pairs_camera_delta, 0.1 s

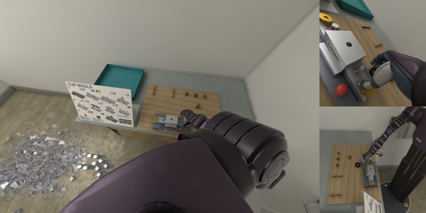R 164 81 732, 1 47 88, -22 -86 46, 56, tips 24 2 104, 18 70 105, 4 71 105, -10 71 103, -23 73 92. Base. Head -28 62. Camera 769, 0 -47 -88

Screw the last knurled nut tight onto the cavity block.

position x=+18 y=-19 z=+12 rotation rx=-0.1 ry=+0.3 rz=+0.5 grip=-6 thumb thumb_x=+1 thumb_y=+6 thumb_z=+0 index index_x=+0 index_y=+0 index_z=+0 middle middle_x=+0 middle_y=+0 middle_z=+0 ring ring_x=+0 ring_y=+0 ring_z=+0 | base forward=+0 left=+1 turn_left=+0.0 | head pan=+0.1 tilt=+0.0
